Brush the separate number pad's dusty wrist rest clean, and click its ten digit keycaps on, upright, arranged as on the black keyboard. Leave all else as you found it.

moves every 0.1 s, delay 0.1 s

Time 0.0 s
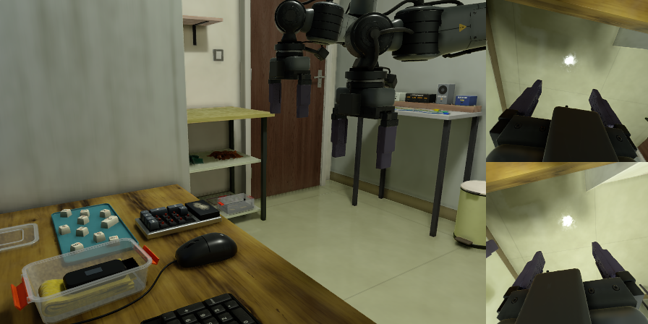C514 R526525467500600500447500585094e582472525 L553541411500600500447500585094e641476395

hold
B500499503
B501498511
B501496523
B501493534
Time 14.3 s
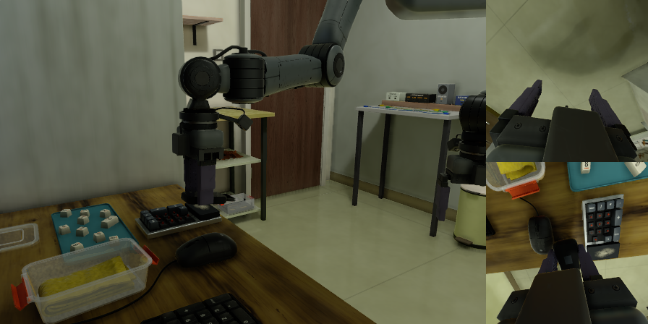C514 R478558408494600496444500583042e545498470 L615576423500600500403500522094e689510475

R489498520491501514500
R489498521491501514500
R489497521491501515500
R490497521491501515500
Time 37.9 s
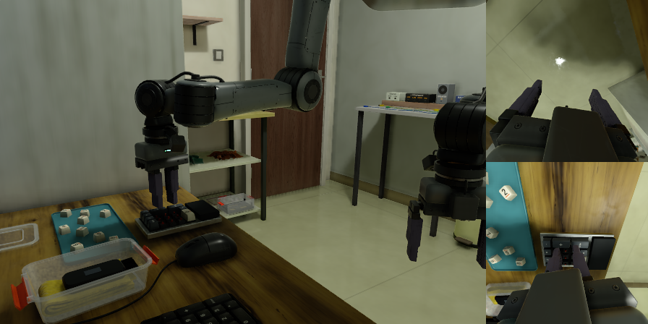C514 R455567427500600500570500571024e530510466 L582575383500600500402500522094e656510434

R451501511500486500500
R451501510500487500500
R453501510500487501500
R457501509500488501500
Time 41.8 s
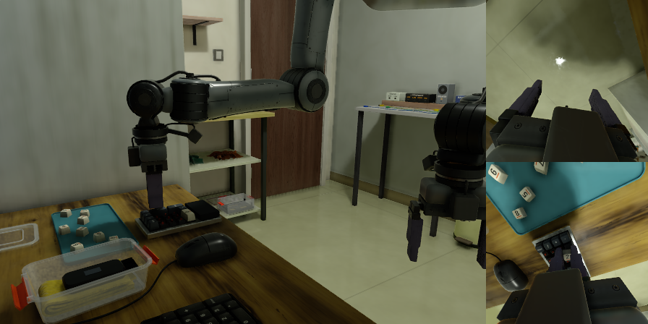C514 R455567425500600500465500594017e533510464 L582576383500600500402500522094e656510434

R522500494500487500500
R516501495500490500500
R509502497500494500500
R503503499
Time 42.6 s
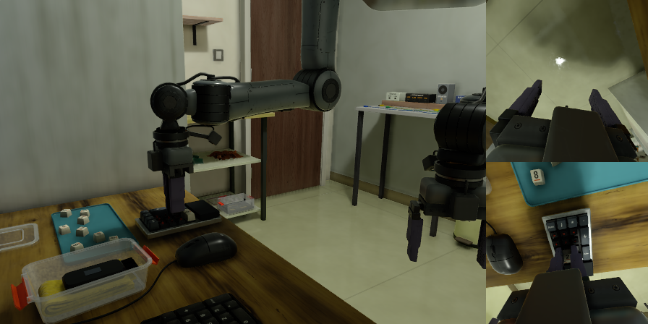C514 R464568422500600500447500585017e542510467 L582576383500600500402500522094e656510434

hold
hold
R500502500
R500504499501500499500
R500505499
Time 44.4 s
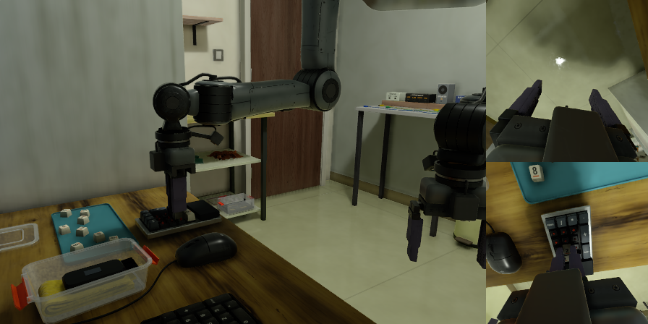C514 R465568423500600501447499585006e542510468 L582576383500600500402500522094e656510434

hold
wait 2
R500503500
R500506500
R501508501
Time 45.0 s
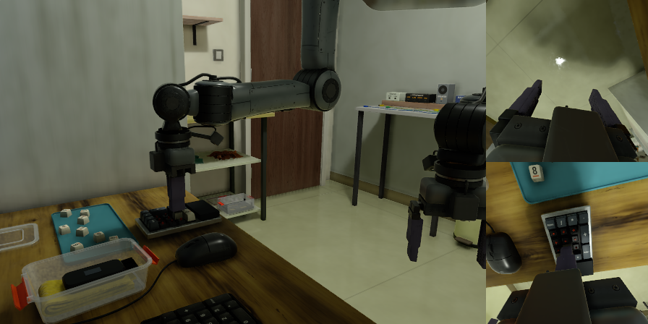C514 R465569423500600501447499585000e542510468 L582576383500600500402500522094e656510434

R502508501
hold
hold
R502508501
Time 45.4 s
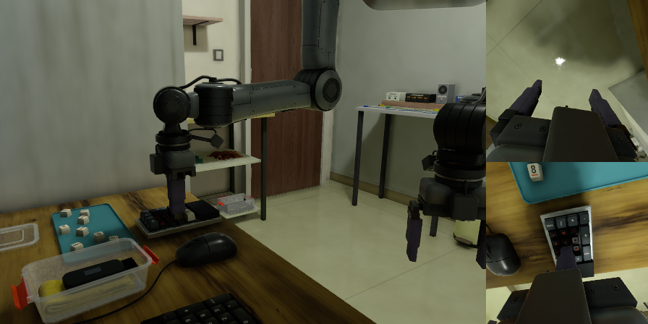C514 R465570423500600500447499585000e542510468 L582576383500600500402500522094e656510434

hold
R502506501
R502500501500501500500
R500494499500501500524
R488491489500501500500
R474493478500502500500
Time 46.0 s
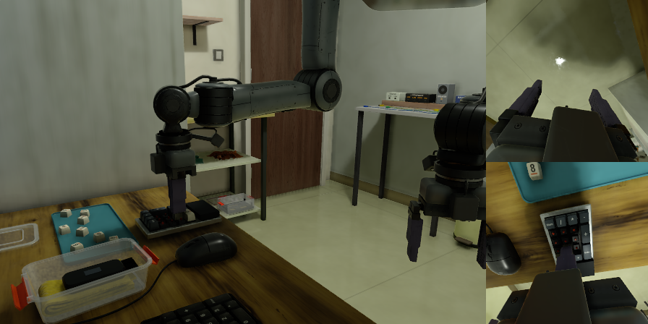C514 R465569423500600500448500585000e542510468 L582576383500600500402500522094e656510434

R465497470499503500500
R464500468499503500500
R466501469500503500500
R468501471
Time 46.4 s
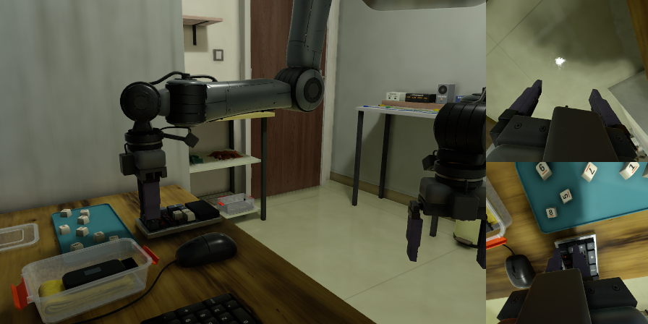C514 R452567411500600500451500587024e528509457 L582575383500600500402500522094e656510434

R475501478500501501500
R485501486500501501500
R494501494500501500500
hold
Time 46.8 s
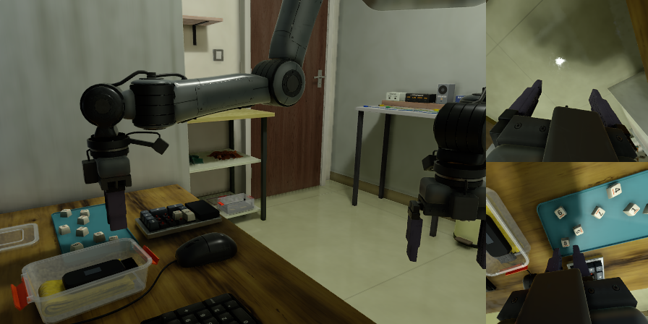C514 R441568401500600501453500588024e517506448 L582575383500600500402500522094e656510434

hold
hold
hold
hold
R500508500
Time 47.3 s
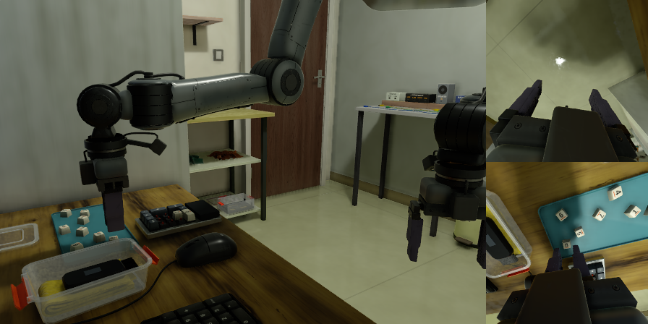C514 R440568401500600500453500588024e516505447 L582576383500600500402500522094e656510434

R500515500
R501516500
R501513500499500500489
R500509500
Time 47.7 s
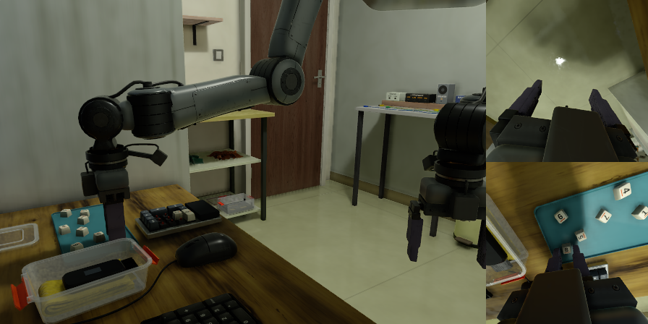C514 R441574401500600500453500588024e517505446 L582576383500600500402500522094e656510434

hold
R500501500
hold
hold
R500501500501500500495
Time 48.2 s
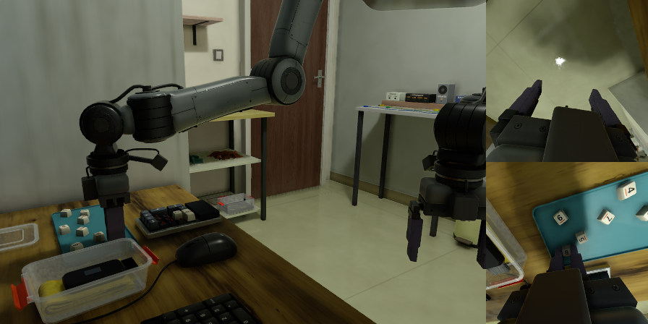C514 R440575401500600499453501588017e517505445 L582576383500600500402500522094e656510434

hold
hold
hold
R501492500
R503483502
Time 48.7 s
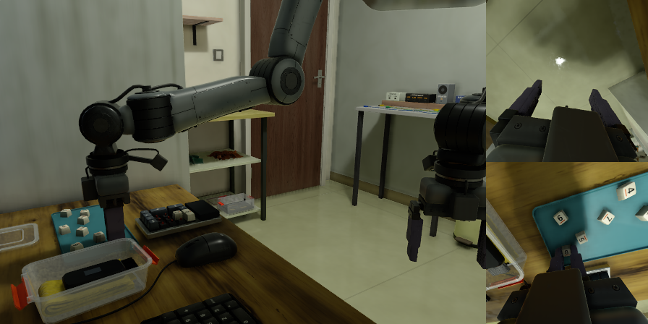C514 R440575401500600500453500588017e517505445 L582576383500600500402500522094e656510434

R511480512499499501500
R522483523499497500500
R532491533500496499500
R535498535501496500500
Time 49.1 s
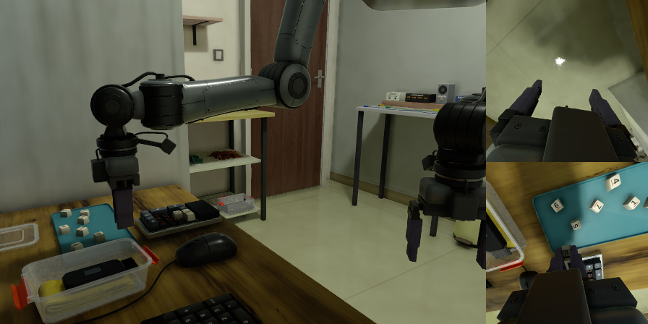C514 R445567406499600499452500588017e523508452 L582575383500600500402500522094e655510434

R527501527501497500500
R517501517
R507501508
R503503504
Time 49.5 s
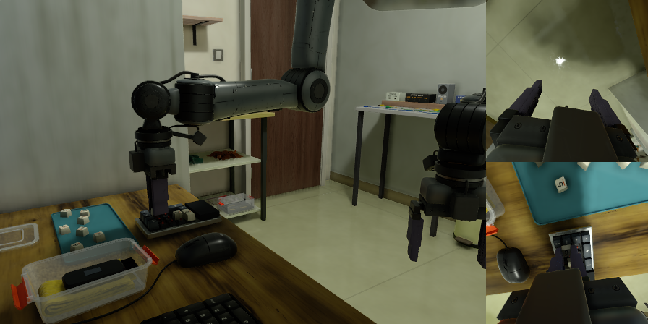C514 R457567417499600500448500585017e534510463 L582576383500600500402500522094e656510434

R501504501
hold
R500501499
hold
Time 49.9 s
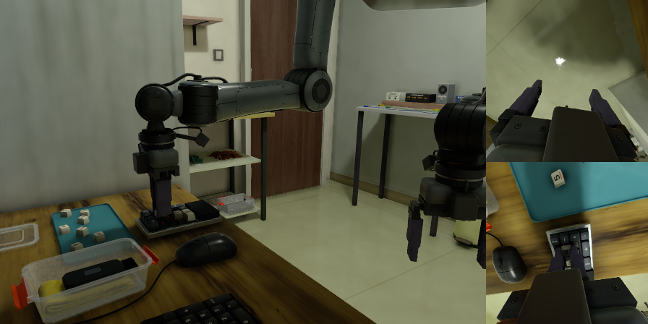C514 R458568418500600500448500585017e536510463 L582576383500600500402500522094e656510434

R500500500
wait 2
R500502500500499500500
R499504500
R499506500
R500506500499500500510
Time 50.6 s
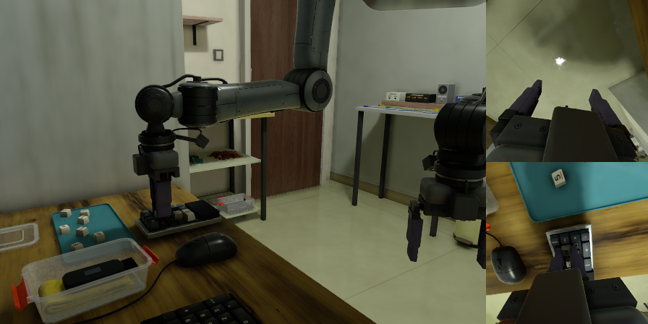C514 R458569418500600500447500585017e536510463 L582576383500600500402500522094e656510434

R500504500499500500503
hold
hold
hold
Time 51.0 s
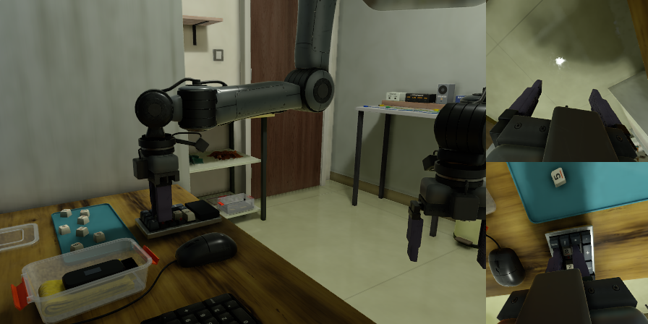C514 R458571418500600499447501585027e536510462 L582576383500600500402500522094e656510434

hold
hold
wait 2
R498495499
R497491498501500500480
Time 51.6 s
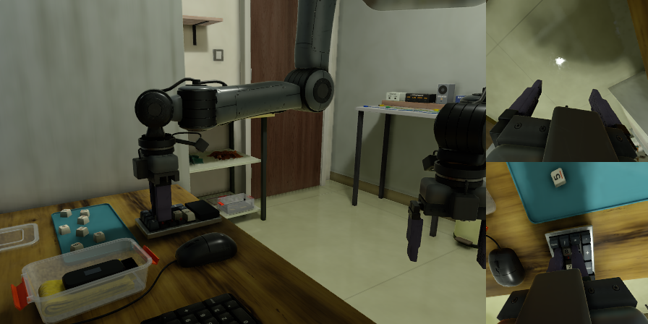C514 R458571418500600499447501585020e536510462 L582576383500600500402500522094e656510434

R497493498
hold
hold
hold
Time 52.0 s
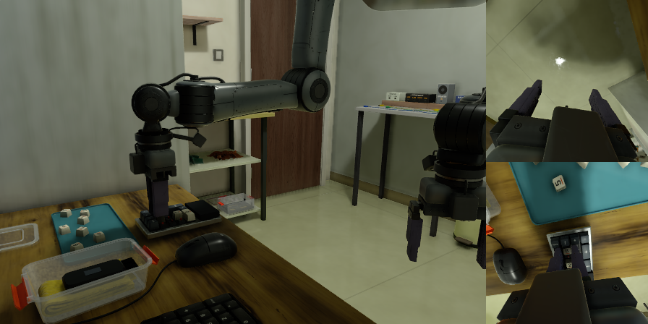C514 R456568418500600500447500585015e534510462 L582576383500600500402500522094e656510434

hold
hold
R500503500
R500506500
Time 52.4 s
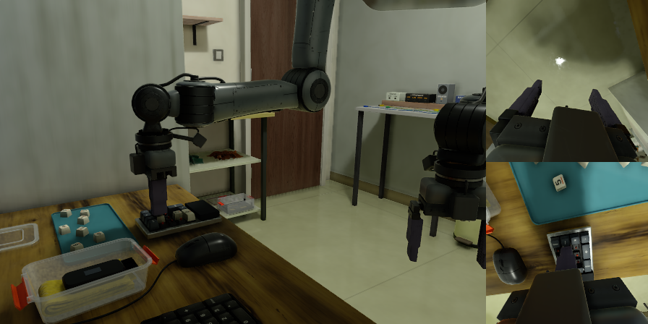C514 R457569418500600500447500585000e534510462 L582576383500600500402500522094e656510434

R501508501
R502508501
R502509501
hold
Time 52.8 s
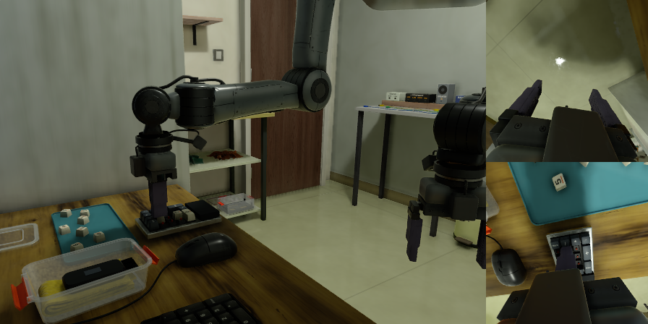C514 R457570418500600500447500585000e535510462 L582576383500600500402500522094e656510434

hold
hold
R502500501500499499500
R499493501500498499524
R481490498500495500500
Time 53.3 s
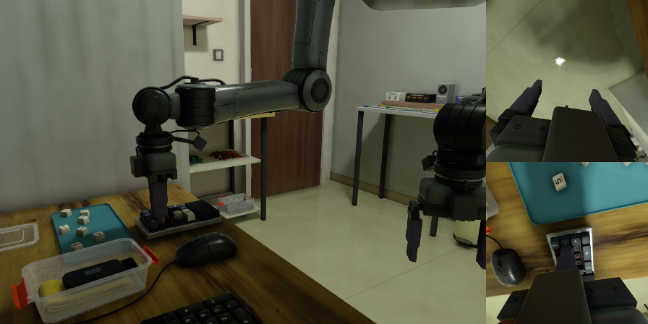C514 R457570418500600500447500585000e535510462 L582576383500600500402500522094e656510434

R462493496500493501500
R451497493500493500500
R449500493500494500500
R449501494500494500500
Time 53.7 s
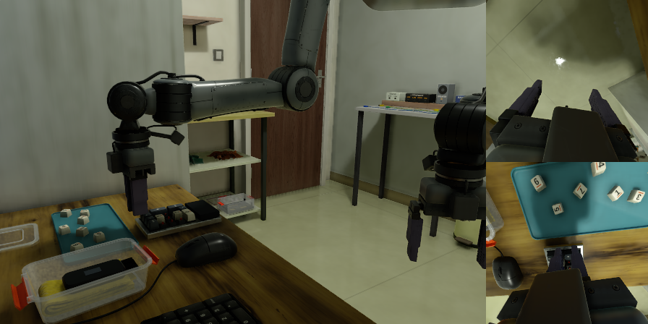C514 R443567416500600500439500580024e524509456 L582575383500600500402500522094e656510434

R449501494500494500500
R449501494500494501500
R452501494500495501500
R464501495500496501500
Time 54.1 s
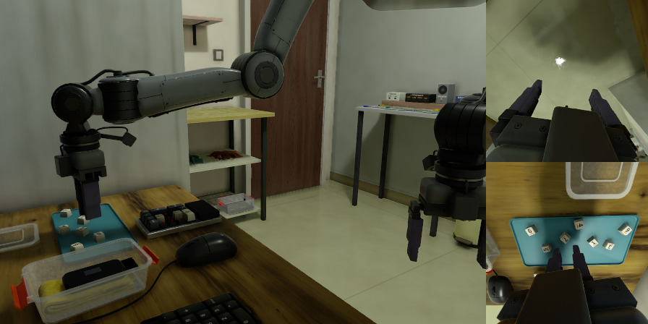C514 R421568413500600500432500574024e503500447 L582576383500600500402500522094e656510434

R477500497500497501500
R490501499
hold
hold
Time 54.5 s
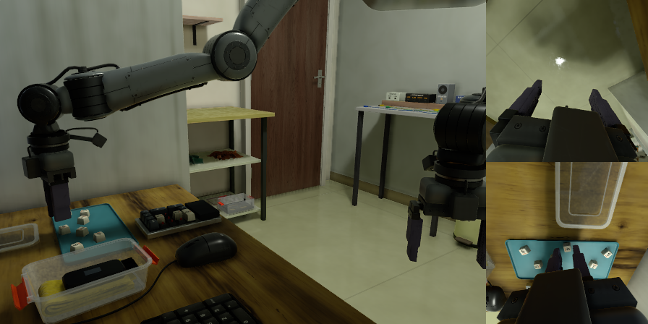C514 R409568412500600500429500571024e492492443 L582576383500600500402500522094e656510434

hold
R500507500
R500514500499499500500
R500516500
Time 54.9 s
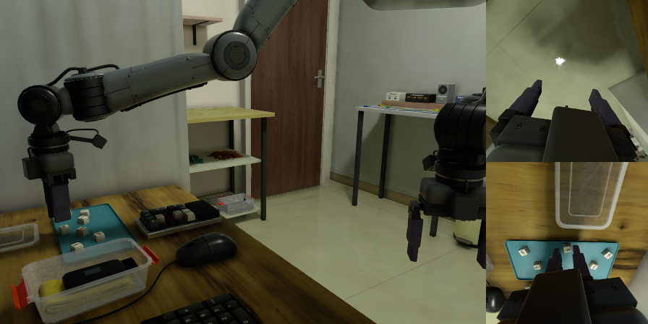C514 R409569412500600500429500571024e492492443 L582576383500600500402500522094e656510434

R500514500500500500489
R500509500
hold
R500501500
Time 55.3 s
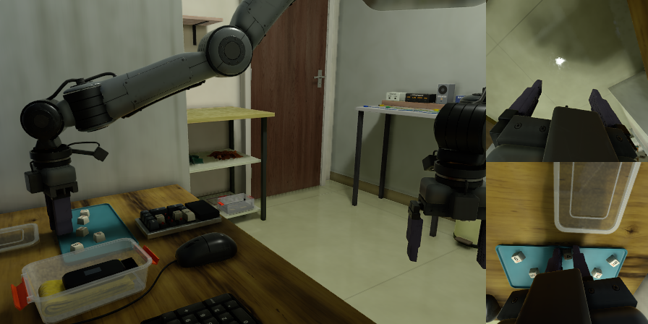C514 R409575412500600500429500570024e489490442 L582576383500600500402500522094e656510434

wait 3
R500500500500500500495
hold
hold
R500491500
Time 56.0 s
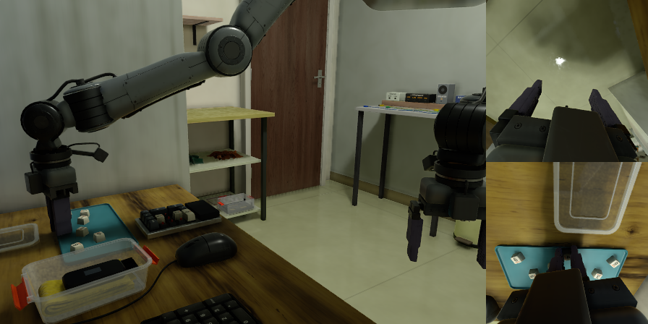C514 R409575412500600500429500570017e489490442 L582576383500600500402500522094e656510434

R500483500
R500481500
R501483500500497499500
R500489500500478499500
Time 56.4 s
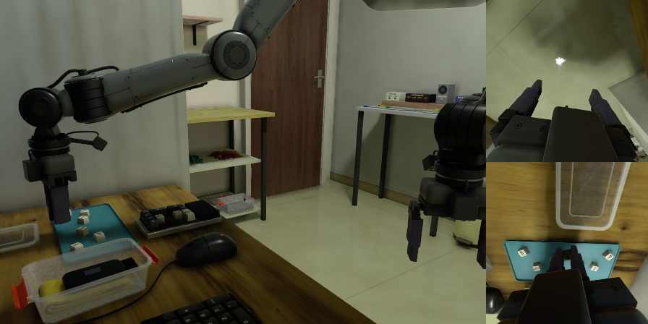C514 R409568412500600500428500570017e492492443 L582576383500600500402500522094e656510434

R499496500500459500500
R499499501500451500500
R502500501500452500500e498500506
R509501500500468500500
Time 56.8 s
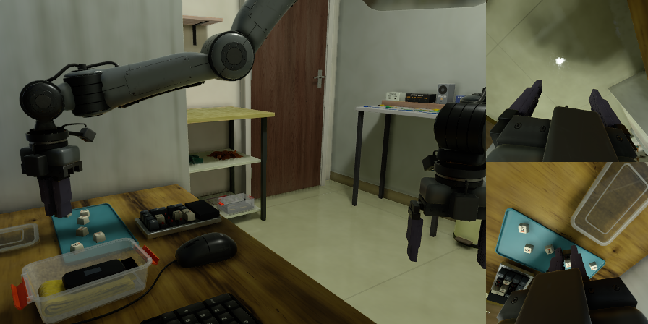C514 R409566412500600500401500517017e490492446 L582576383500600500402500522094e656510434

R519501500500484500500
R534501502500489500500
R546501503500488500500
R552502503500486499500
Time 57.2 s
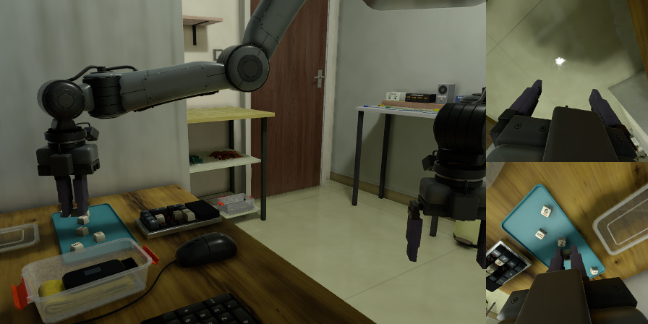C514 R420566412500600500401500488017e499498449 L582576383500600500402500522094e656510434

R553501503500485499500
R552500503500485500500
R552501503500485500500
R552501503500486499500
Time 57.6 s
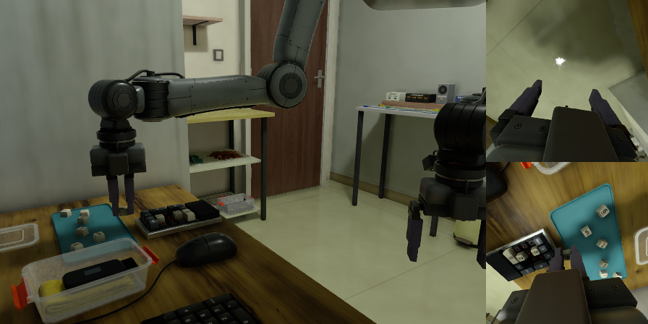C514 R443567414499600500406499466017e520507455 L582576383500600500402500522094e656510434

R549501503500486499500
R536500502500489499500
R523501501500494499500
R511502500500497500500
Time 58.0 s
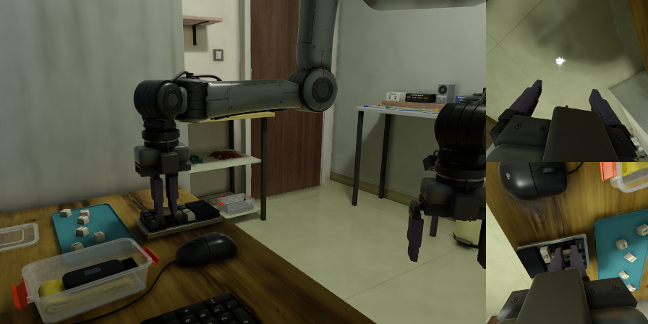C514 R462567415500600500414500449017e537510459 L582576383500600500402500522094e656510434

R505504500
R501503500
R499502500
hold
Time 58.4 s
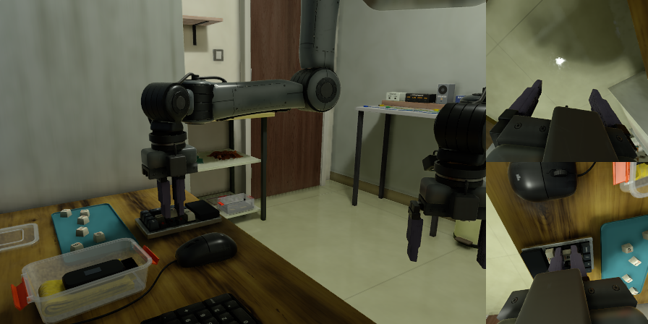C514 R464568415500600500415500448017e539510461 L582576383500600500402500522094e656510434

hold
hold
R501502500500499500500
R501504500
R500506500
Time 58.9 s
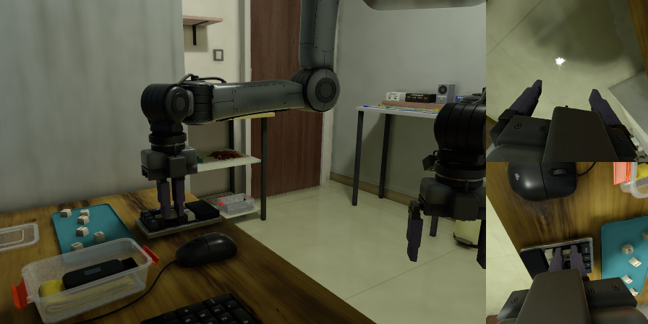C514 R464569415500600500415500447017e539510461 L582576383500600500402500522094e656510434

R500506500500500500510
R500504500500500500503
R500502500
hold
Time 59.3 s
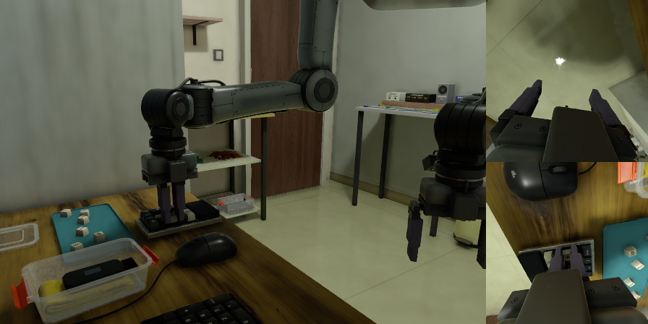C514 R464571415500600500415500447017e538510462 L582576383500600500402500522094e656510434

hold
hold
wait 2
R499495502
R498491503500500500480
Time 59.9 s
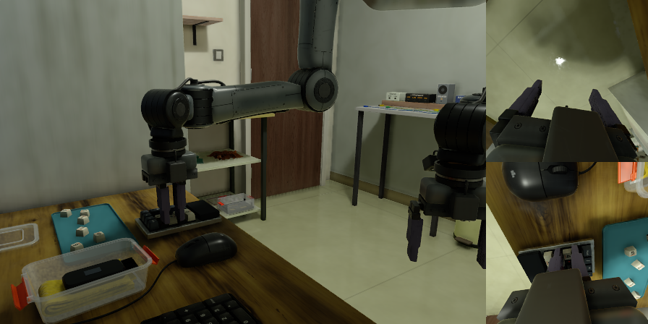C514 R464571415500600500415500447020e538510462 L582576383500600500402500522094e656510434

R499493502
hold
R500500500
hold
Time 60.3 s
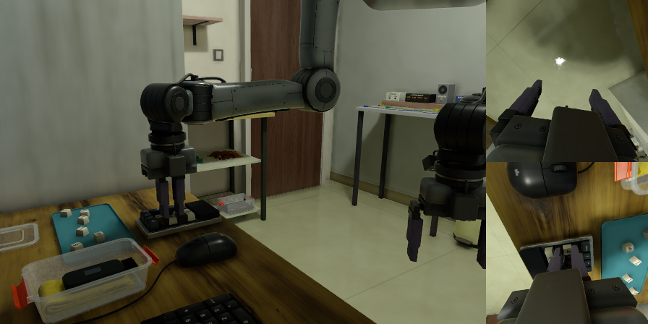C514 R463568416500600500415500447016e539510461 L582576383500600500402500522094e656510434

hold
hold
R500503500
R500506500
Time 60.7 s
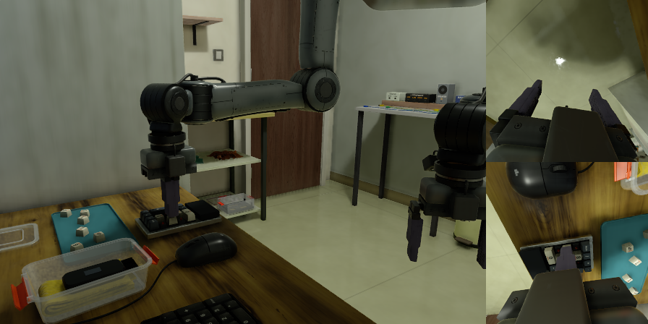C514 R463568416500600500415500447000e539510461 L582576383500600500402500522094e656510434

R501508501
R502508502
R502509502
hold
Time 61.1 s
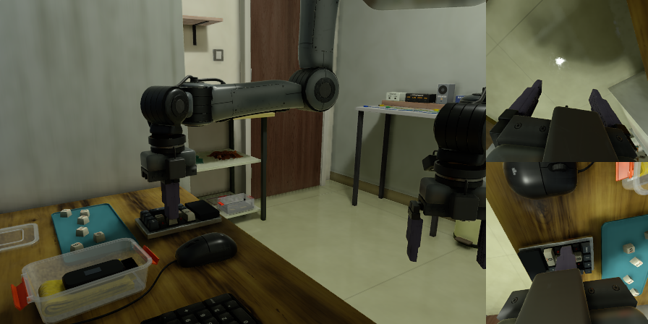C514 R463570416500600500415500447000e539510462 L582576383500600500402500522094e656510434

hold
R503511502
R503514502
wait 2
R503506503
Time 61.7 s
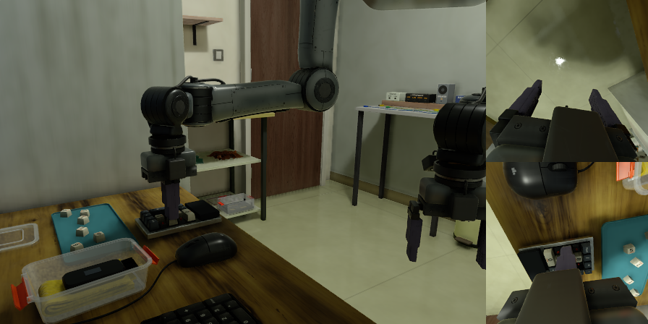C514 R463570416500600500415500447000e539510462 L582576383500600500402500522094e656510434

R501498503500502500524
R488493507500505500500
R470490511500508500500
R457493513500509500500
